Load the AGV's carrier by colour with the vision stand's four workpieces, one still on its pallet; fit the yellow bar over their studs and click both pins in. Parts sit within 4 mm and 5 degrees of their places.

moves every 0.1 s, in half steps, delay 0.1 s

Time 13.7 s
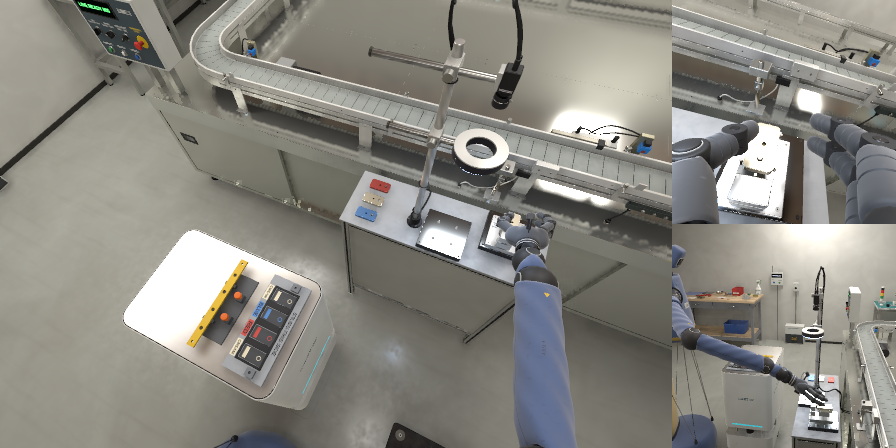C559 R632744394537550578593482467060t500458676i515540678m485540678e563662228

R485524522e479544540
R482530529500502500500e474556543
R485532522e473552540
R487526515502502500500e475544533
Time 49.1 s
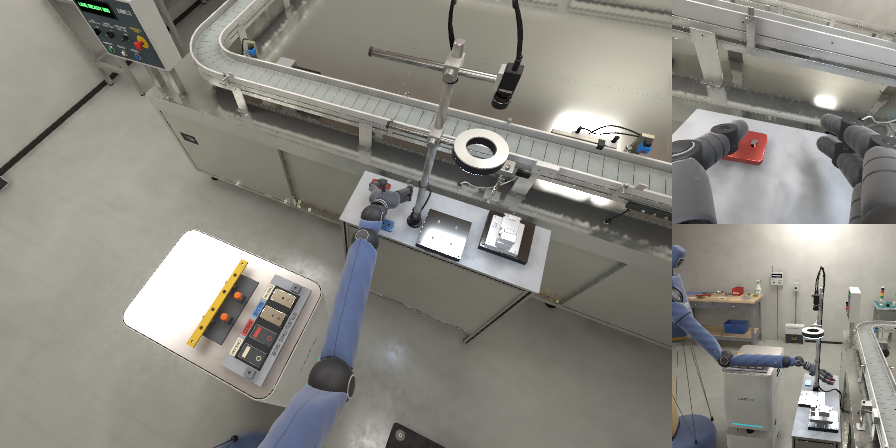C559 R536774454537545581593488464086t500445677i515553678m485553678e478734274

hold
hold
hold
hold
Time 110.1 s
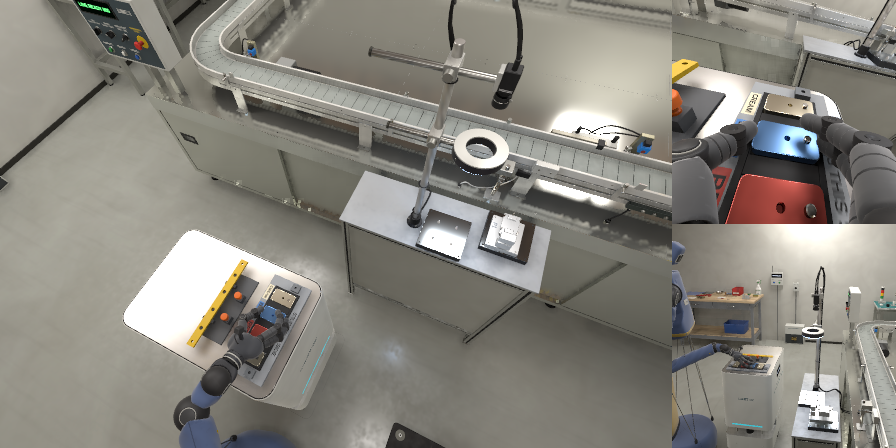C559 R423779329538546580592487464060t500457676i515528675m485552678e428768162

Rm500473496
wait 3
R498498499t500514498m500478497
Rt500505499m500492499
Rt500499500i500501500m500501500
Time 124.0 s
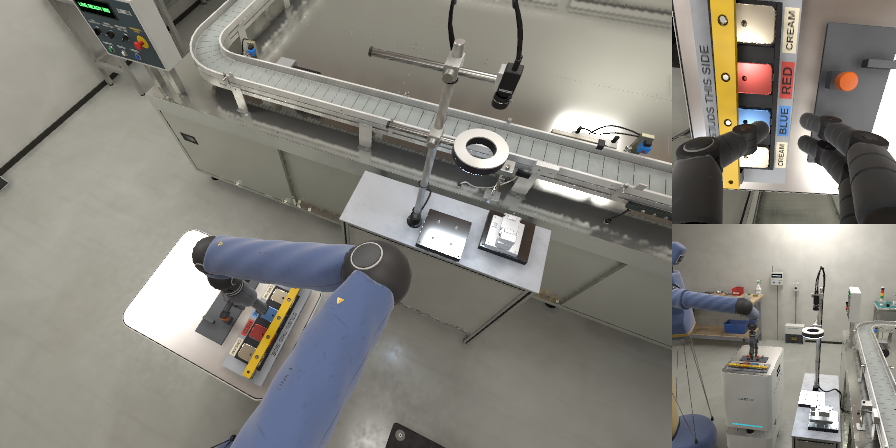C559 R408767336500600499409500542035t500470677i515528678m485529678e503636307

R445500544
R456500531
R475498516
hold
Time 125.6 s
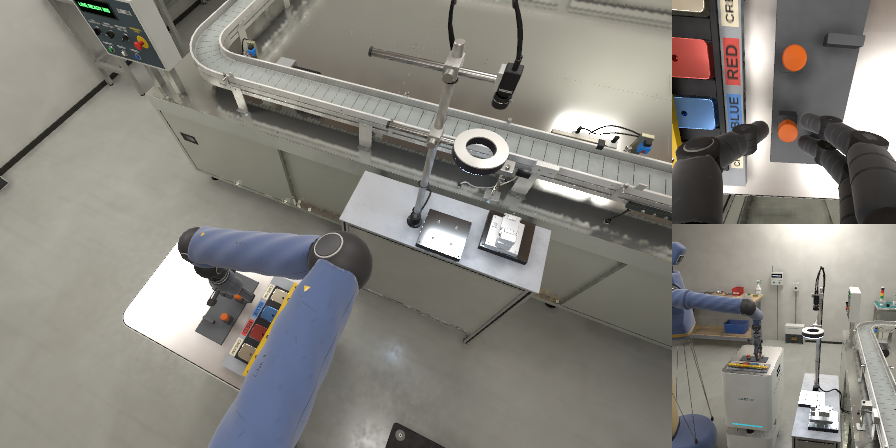C559 R396774346500600500409500542035t500470677i515528678m485528678e489641314

Rt500512500i500489501m500489501
Rt500506500i500490500m500490500
Rt500500499i500501500m500495500
Rt500506498i500495498m500497499
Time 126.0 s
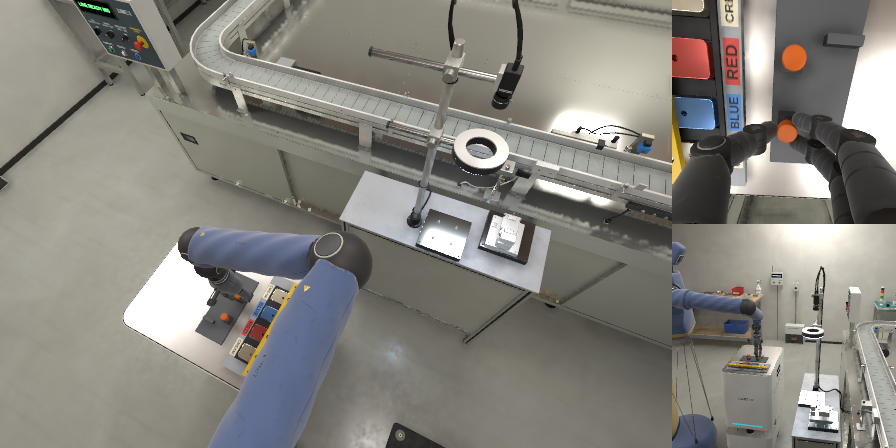C559 R395773346500600501409500542014t500481677i515519679m485517679e489641314

Rt500515494i500489496m500492496
Rt500519492i500485494m500489494
Rm500488495
Ri500485494
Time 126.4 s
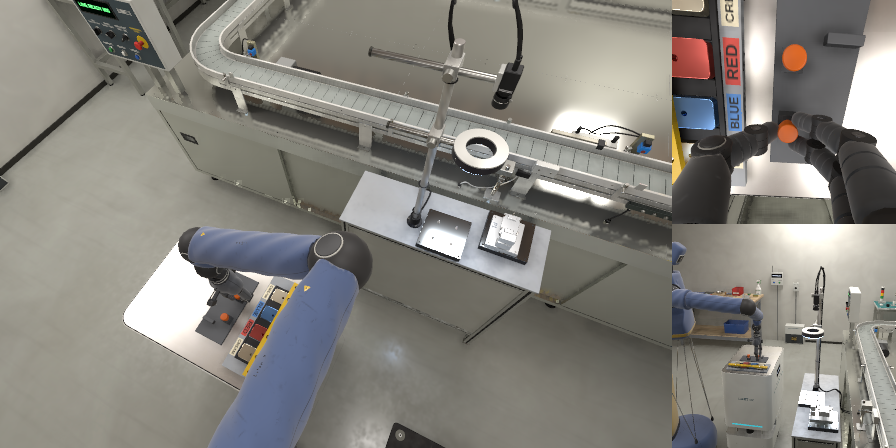C559 R396774346500600500409500542011t500483676i515518678m485516677e489641314

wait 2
R498484499
R498470499
R500460498
R504456499
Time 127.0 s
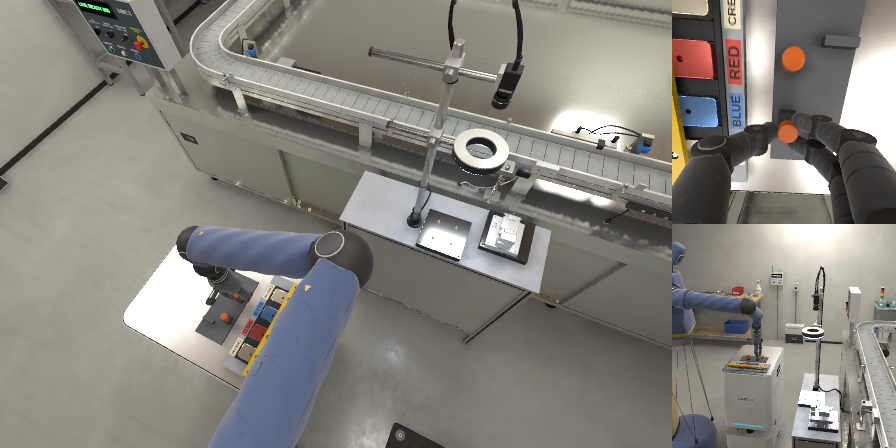C559 R396771346500600501409500542011t500484676i515518678m485516677e489639314

R530462503
R559476506
R579488510e560488467
R585496510e559488465
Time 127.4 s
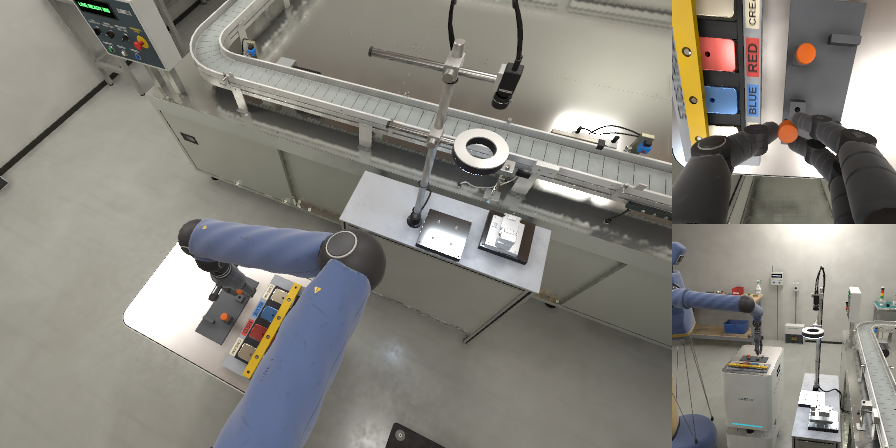C559 R403763347500600501409500542011t500484676i515518678m485516677e496635310

R583498511e559490463
R581498511e555494462
R581498511e555496462
R579500510e549496463
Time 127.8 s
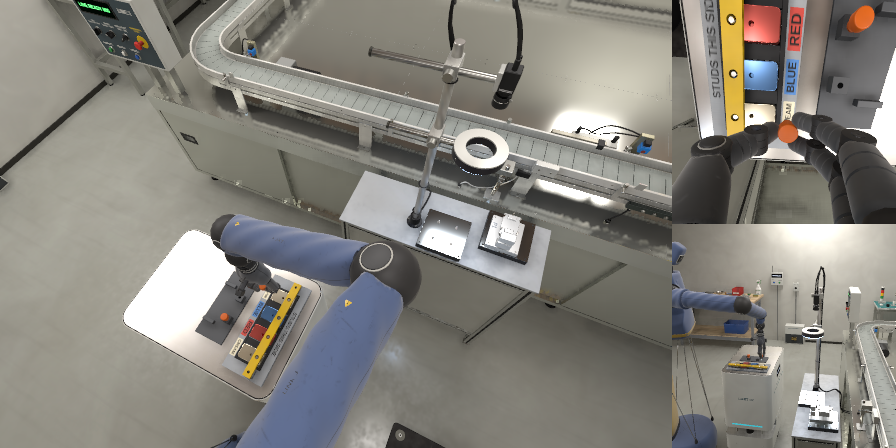C559 R422763350500600500409500542011t500484676i515518678m485516677e509632303

R569506506e544504471
R560502510t500517493i500484494m500488496e531498476
R549510507t500516494m500489496
R538508505i500485494
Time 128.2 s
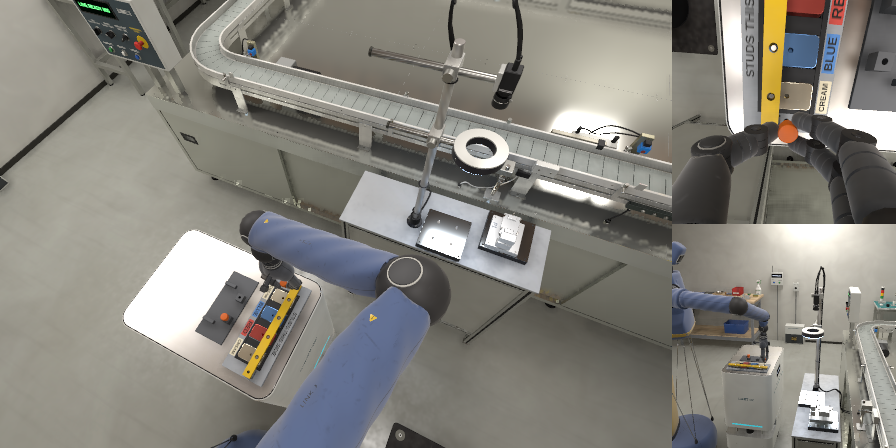C559 R438765353500600500409500542011t500484676i515518678m485516678e519631296

R521502503
hold
hold
hold
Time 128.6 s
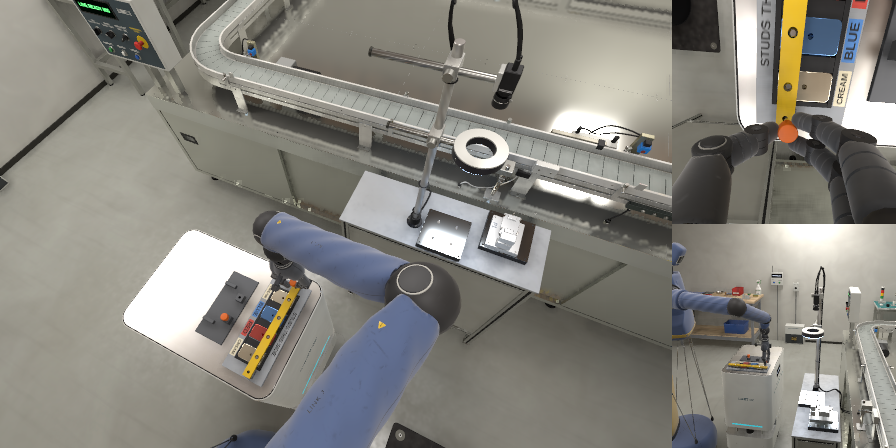C559 R444766354500600500409500542011t500484676i515518678m485516678e521632293

R500496498
R501500496
R501502496
R499504496
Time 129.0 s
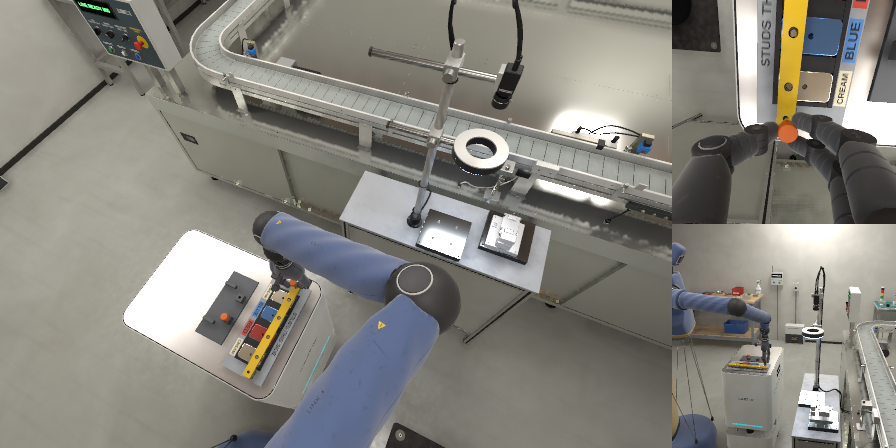C559 R444767354500600500409500542011t500484676i515518678m485516678e522632293

R498504499
R498506499
R496506499
R496504499
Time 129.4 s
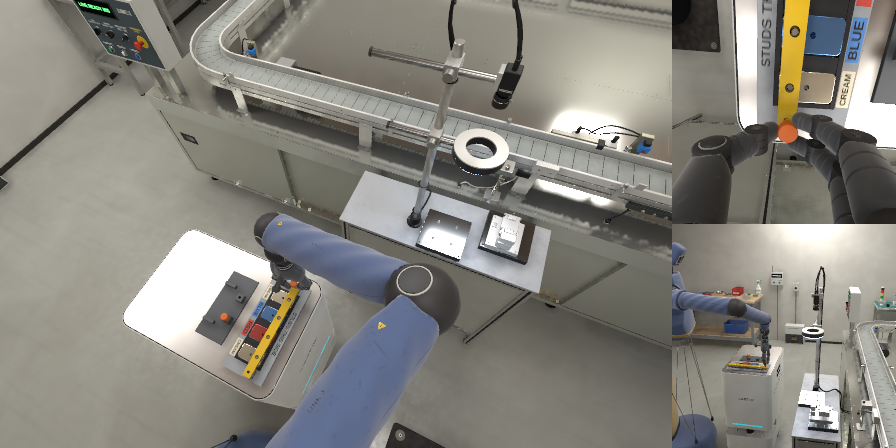C559 R444768353500600500409500542011t500484676i515518678m485516678e522633293

R496504499
R498506499
R498506499t500517492i500483493m500488495
Rt500519491i500482493m500486495
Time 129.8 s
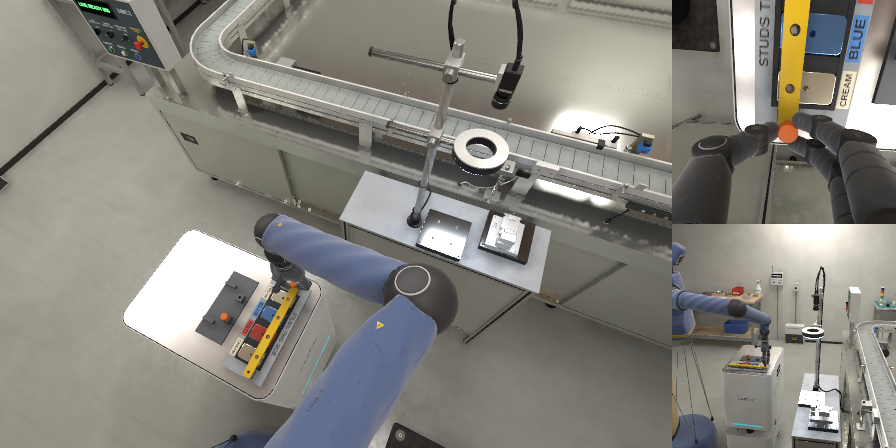C559 R444770354500600500409500542011t500484676i515518678m485515678e521634294

Rt500521490i500480492m500485494
Rt500522489i500479491m500484493
hold
R500506498
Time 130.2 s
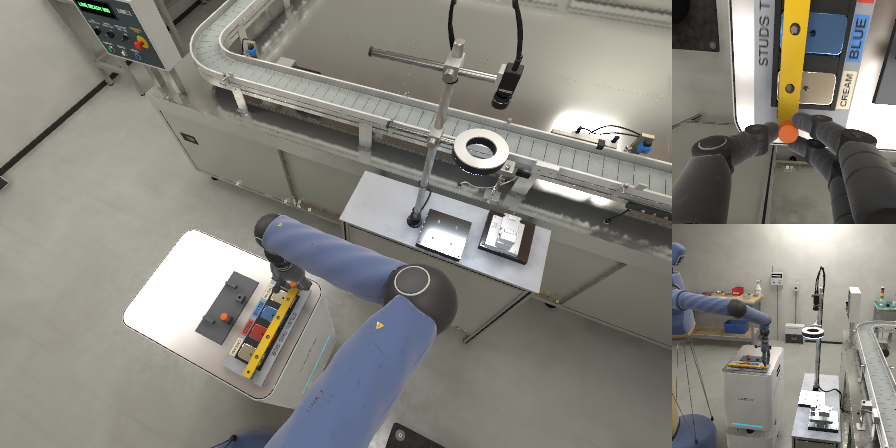C559 R444770354500600500409500542010t500484676i515518678m485515677e521634294

R500512498
R498514499e495508503
R498514499e495506503
R498514499
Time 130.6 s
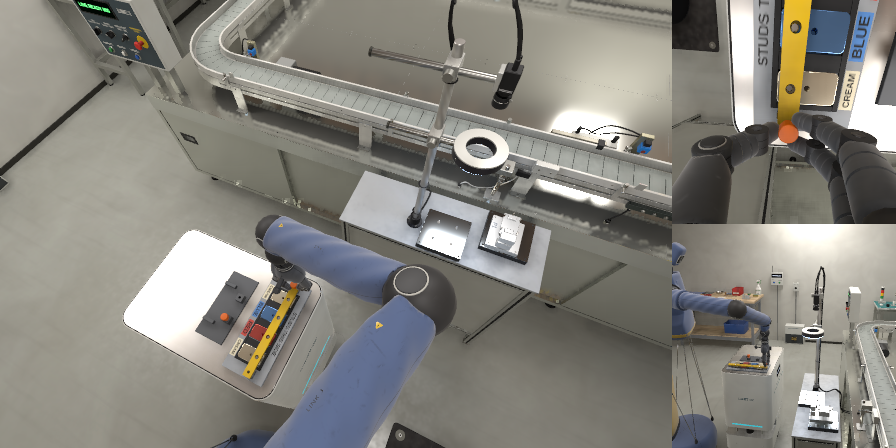C559 R444772354500600500409500542010t500484676i515518678m485515677e521635294

R499514496
hold
R498500499
R498498499
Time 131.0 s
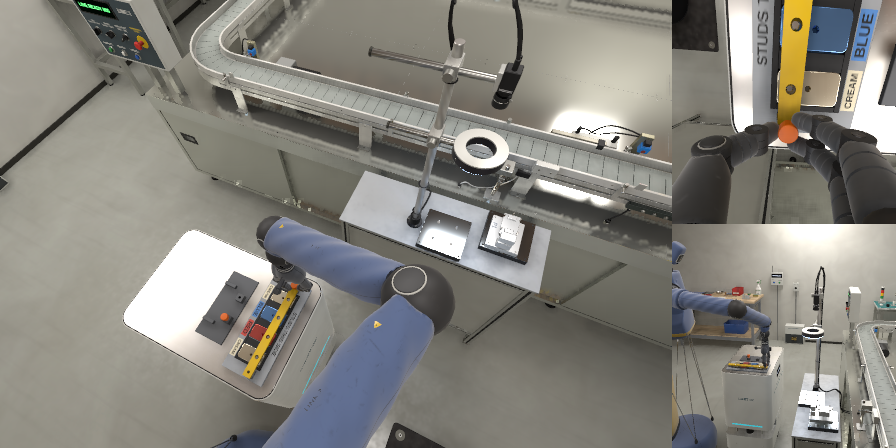C559 R444773354500600500409500542010t500484676i515518678m485515677e520636294

hold
hold
R497496497
R498494499
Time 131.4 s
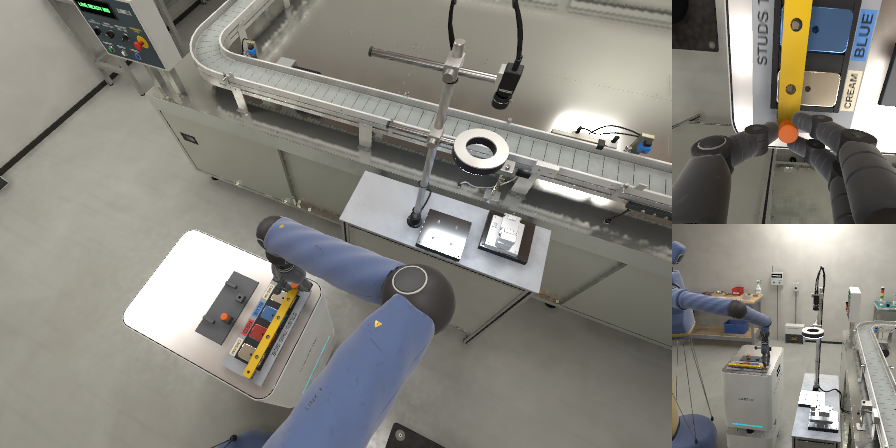C559 R444773354500600500409500542010t500484676i515518678m485515677e520636294

R498494499t500520492i500481493m500486495
Rt500516493i500483494m500489496
Rt500519492i500481493m500487495
Rt500521490i500479492m500485494
Rt500517493i500484494m500488496
Rt500506498i500494498m500496499
Rt500499500i500501500m500501500
Rt500498500i500502500m500502500
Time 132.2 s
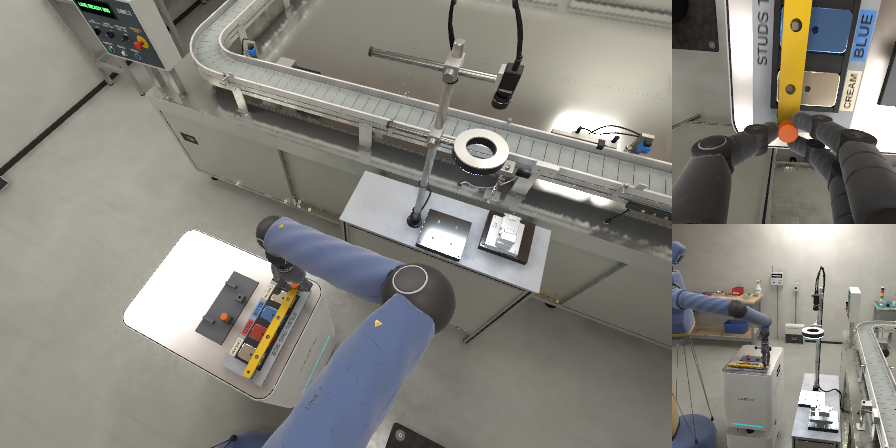C559 R444773354500600500409500542011t500483676i515519678m485516678e520635294

Rt500497500i500503500m500503500
Rt500496500i500504500m500504500
Rt500489500i500510500m500512500
hold
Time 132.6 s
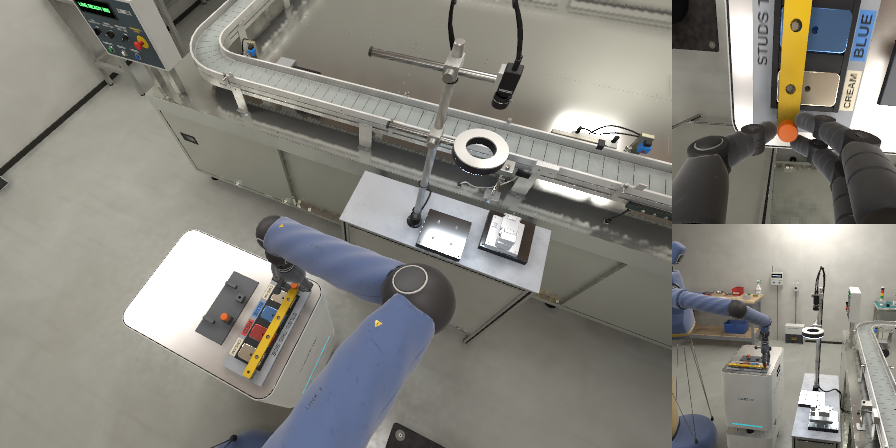C559 R444772354500600500409500542020t500479677i515523679m485520678e520635294

Ri500504500m500507500
hold
hold
hold
R490472494
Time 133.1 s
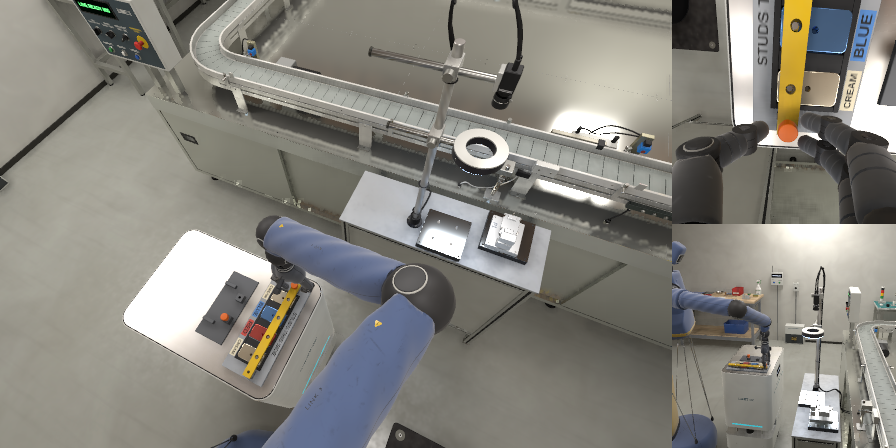C559 R444773354500600500409500542036t500470677i515529679m485529678e520635294

R479448489
R452458479
R426484467e466500529
R412498462e455508536
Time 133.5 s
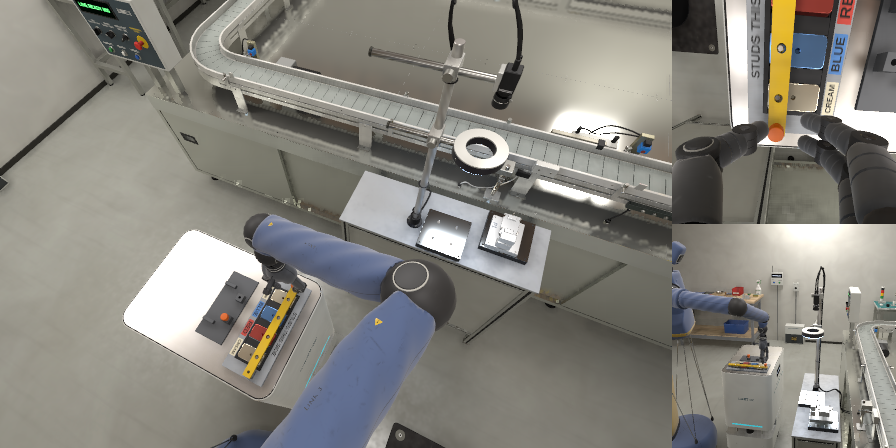C559 R437765350500600501409500542036t500470677i515529679m485529678e520632295

R410500460498500500500e457512533
R410502460e453514534
R412502460
R412498460
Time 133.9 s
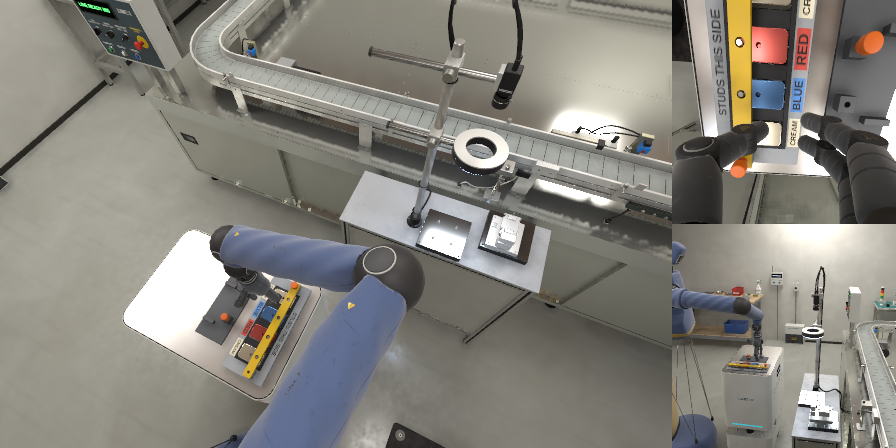C559 R417766341500600500409500542036t500470677i515529679m485529678e509634302

R410500458
R410500460e439512536
R414500461
R424500465
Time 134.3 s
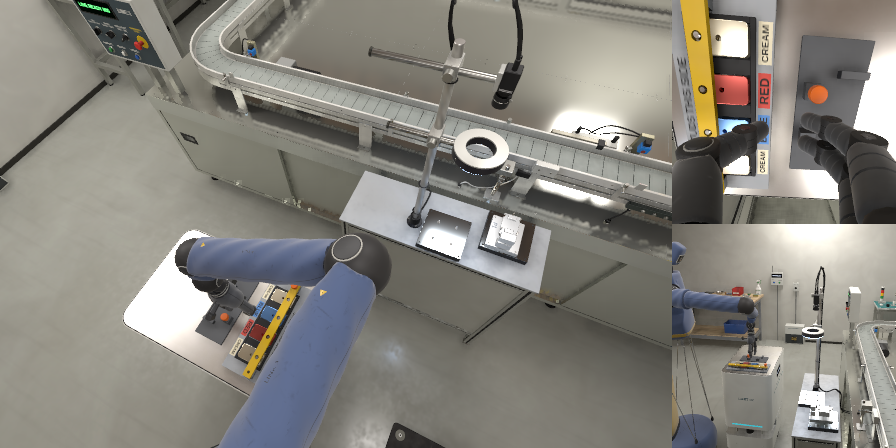C559 R398766332500600500409500542036t500470677i515529679m485529678e497637310

R440498473
R468498485
R490498494
hold
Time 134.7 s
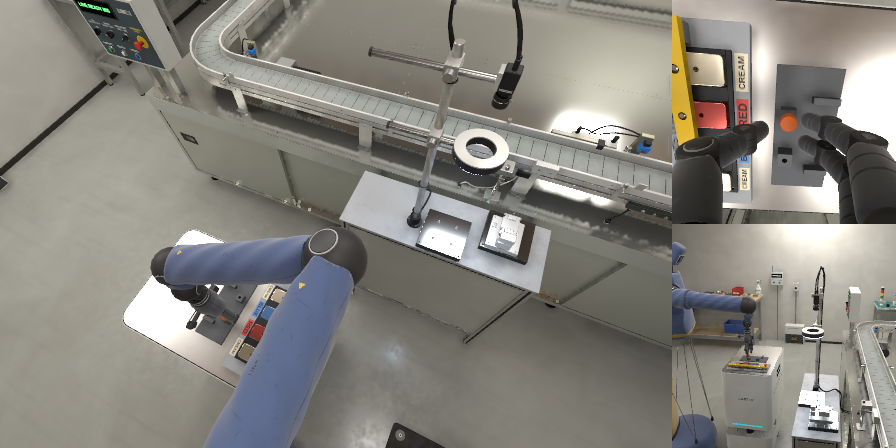C559 R387766328500600500409500542036t500470677i515529679m485529678e487639315

hold
R494508501
R492520502
R494522501
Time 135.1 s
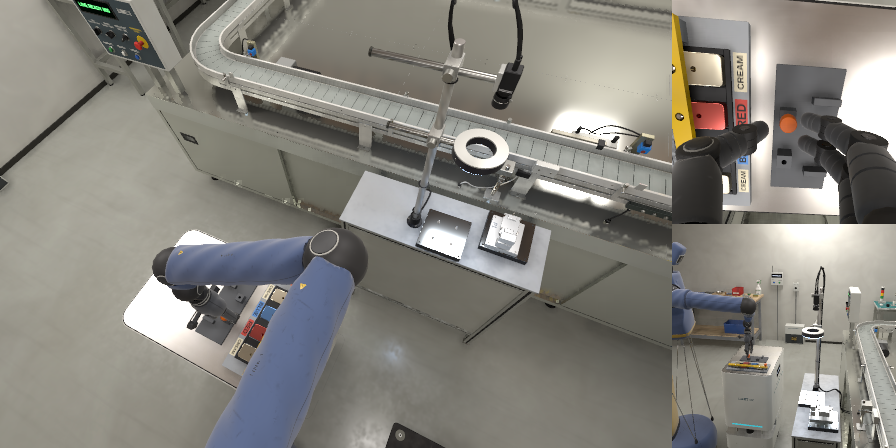C559 R387768328500600500409500542036t500470677i515529679m485529678e487640315

R498520499
R499518496
R497514497
R498508499
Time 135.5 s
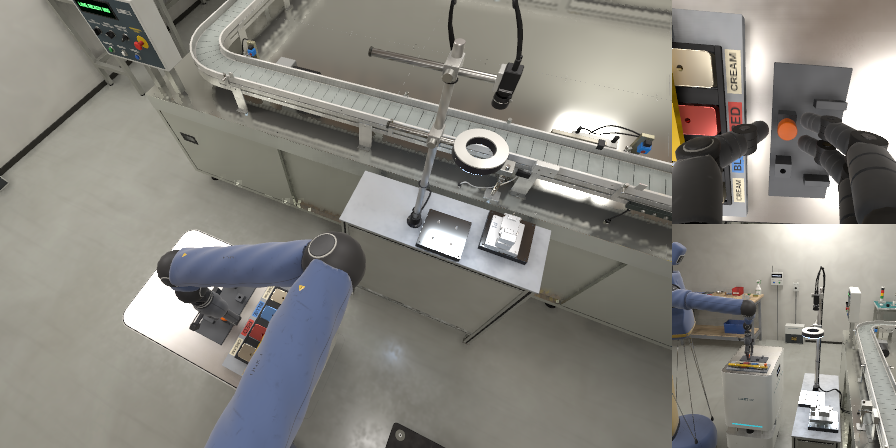C559 R387773328500600500409500542036t500470677i515529679m485529678e486644315

hold
hold
hold
Rt500508500i500490500m500491500
Rt500512500i500487500m500488500
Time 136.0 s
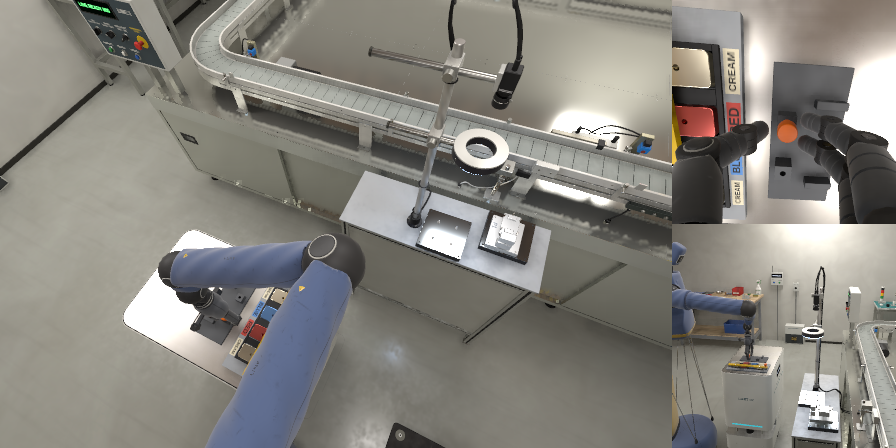C559 R387774328500600500409500542036t500470677i515529679m485528678e486645315

Rt500512500i500487499m500488500
Rt500503499i500496499m500498499
Rt500508497i500492497m500494498
Rt500515493i500487494m500489495
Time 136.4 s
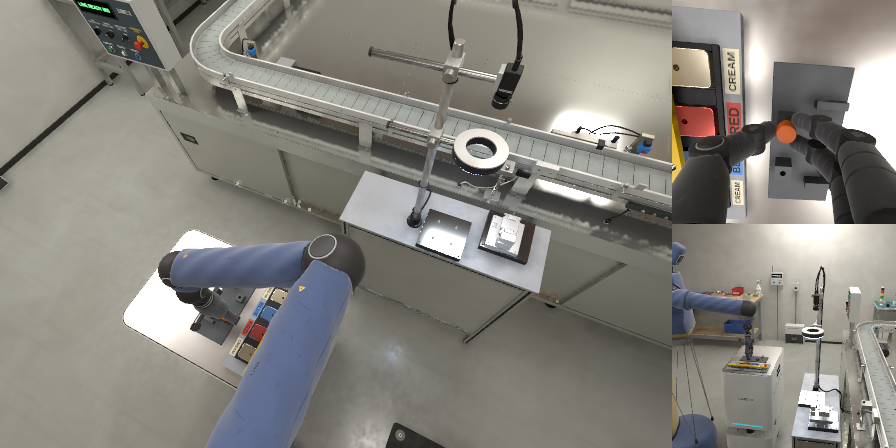C559 R387774328500600500409500542015t500480677i515519679m485518678e486645315

Rt500519491i500484493m500486494
Rt500516493i500485494m500489496
Rt500514494i500486495m500490497
hold
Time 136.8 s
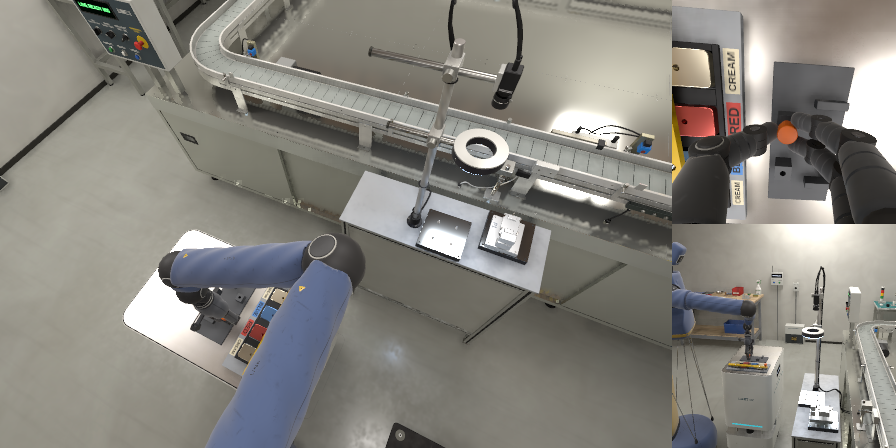C559 R387774328500600500409500542011t500483675i515517678m485515677e486645315

hold
R498484499e500488500
R498468499e499474502
R498458499500500498500e504472501
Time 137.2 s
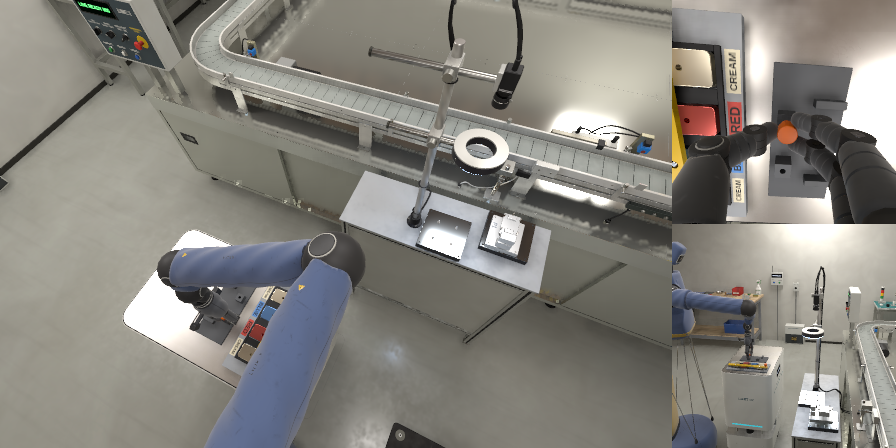C559 R387772328500600500409500542011t500483675i515518678m485515677e486643315

R502458489e512476497
R515464468
R529478443
R538488429
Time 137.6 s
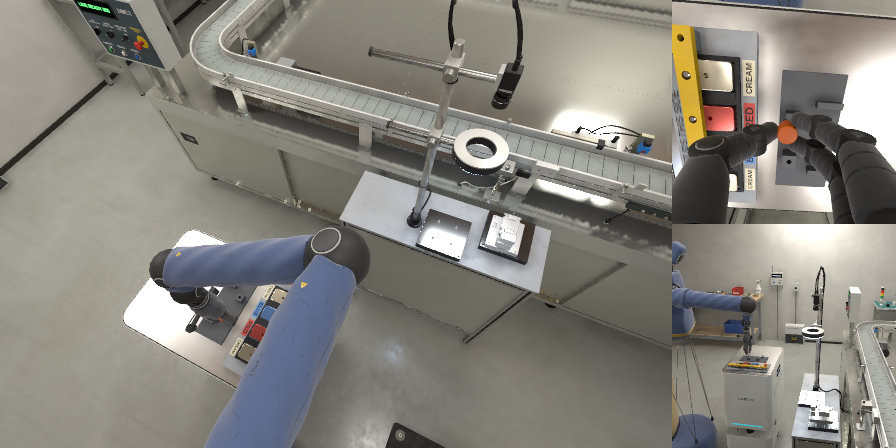C559 R390764323500600500409500542011t500483675i515518678m485515677e488637314

R543494424t500514495m500490496
R543498422t500515494i500485494m500489495e551500473
R541498422t500514495i500486495m500490496
R539498423
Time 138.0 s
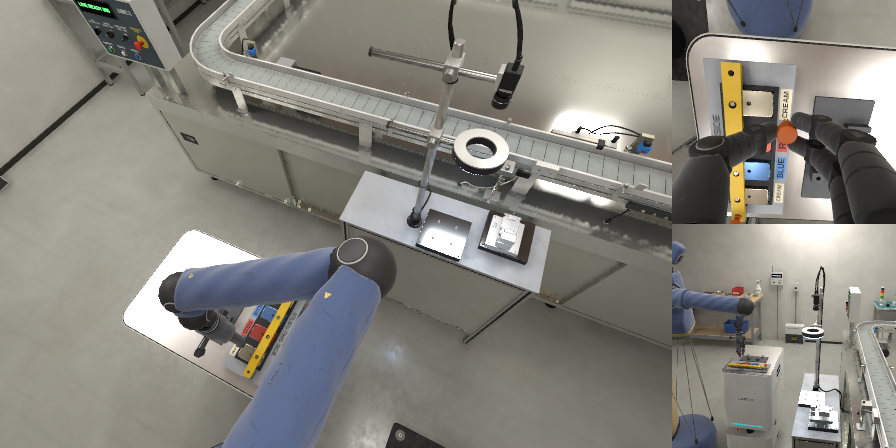C559 R400763307500600500409500542011t500482675i515517678m485515677e499637309

R538500427t500515494i500485495m500490496
R535506434t500514494i500486495
R530508445
R524508453e530510478
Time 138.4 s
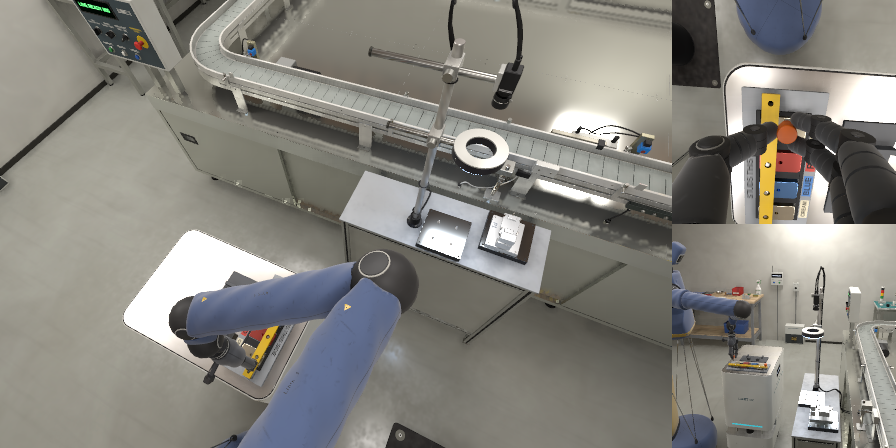C559 R409764292500600500409500542011t500482676i515517678m485515677e508640303

R519508460e526506481
R511506477
hold
hold
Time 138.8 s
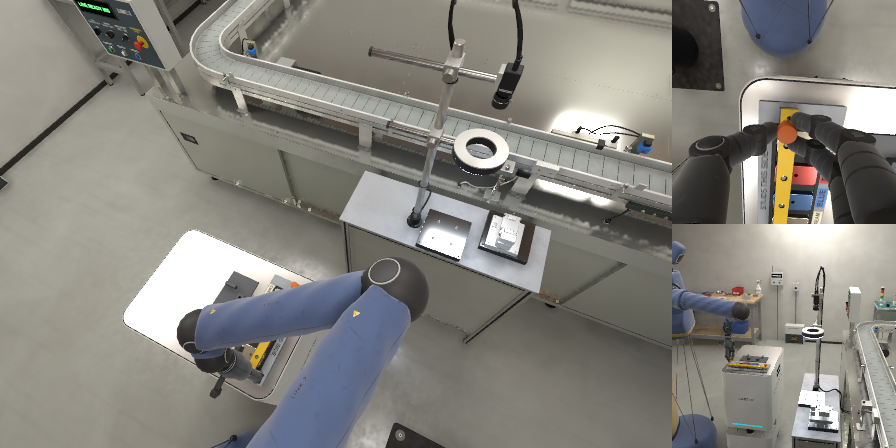C559 R413766286500600500409500542011t500482676i515517678m485515677e512641300

hold
R496498499
R494502499
R490506500
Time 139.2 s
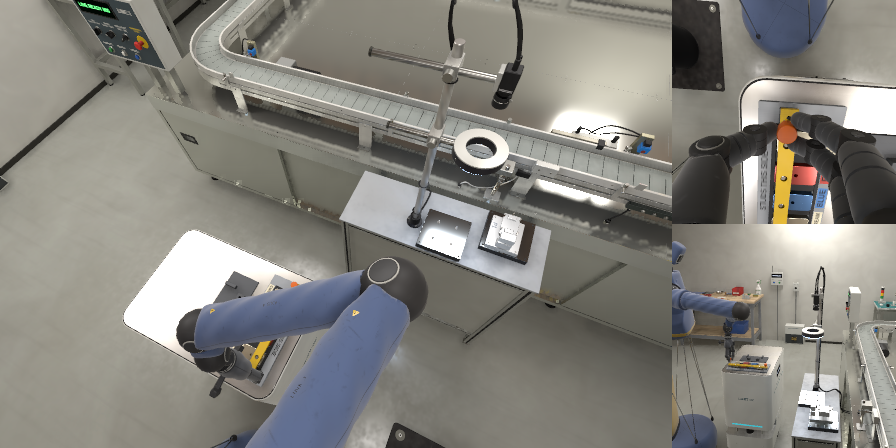C559 R412766286500600500409500542011t500482676i515517678m485515677e512641300

R492506502
R496504501
R498506499
R498506499500500502500
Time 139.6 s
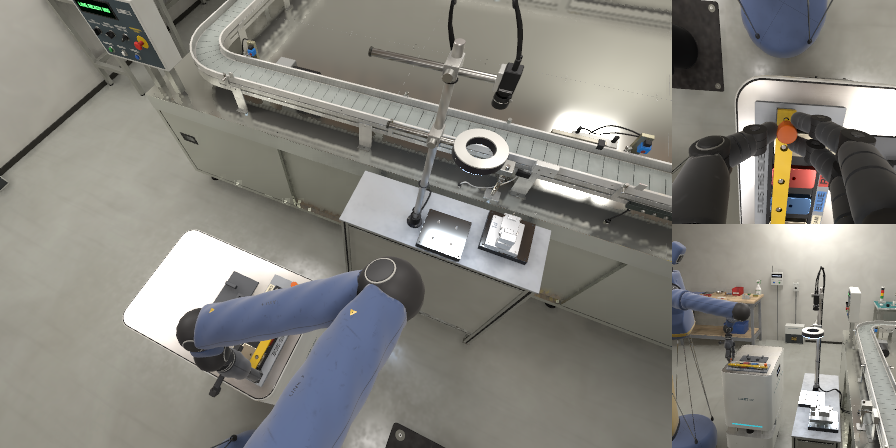C559 R412768286500600500409501542011t500482676i515517678m485515677e510643301

R500506498
R499506496
R497506497
R498506499
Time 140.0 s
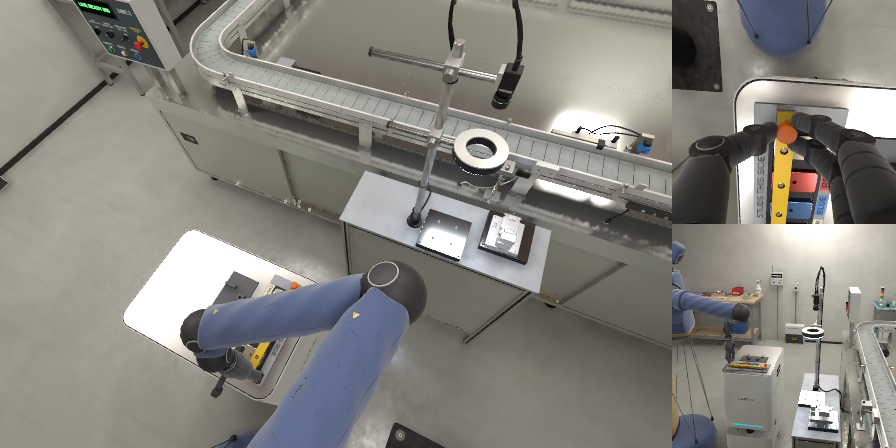C559 R412770286500600500409500542011t500482676i515517678m485515677e512645300

R498506499t500515494i500485494
Rt500517493i500483493m500488495
Rt500519491i500481492m500486494
Rt500520491m500485494
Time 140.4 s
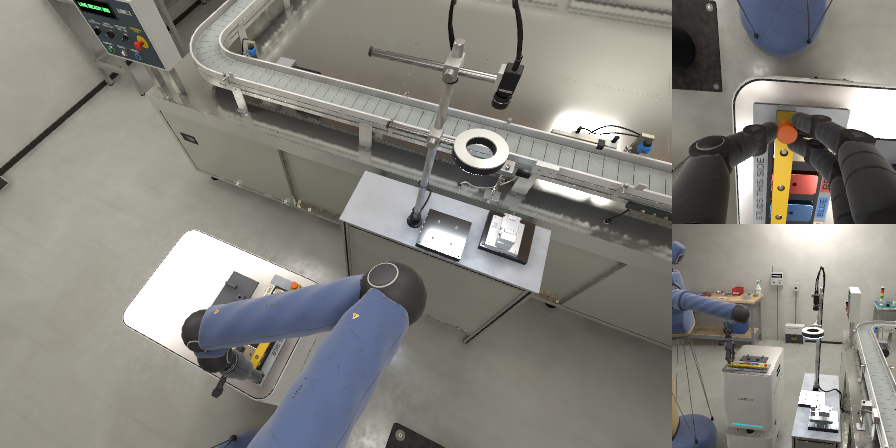C559 R412771286500600500409500542011t500483676i515517678m485515677e512645300

hold
R498502499
R498510499t500517492i500483493m500488495
R498514499t500514494i500485494m500490496
R498514499t500517493i500483493m500488495
